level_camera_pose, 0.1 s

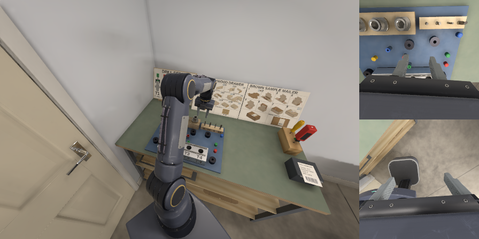R 502 401 -57, 0 100 0, 59 0 -80, 110. L 150 539 583, 0 100 0, 91 0 -42, 46. Base. Head 54 45. Camera 1597, 0 71 71, 100 0 0
R626600236500600500559500420110 L537635396500600500591500458046 B500500500 E500500

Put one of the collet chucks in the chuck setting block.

L533639408500600500593500464046 E499500
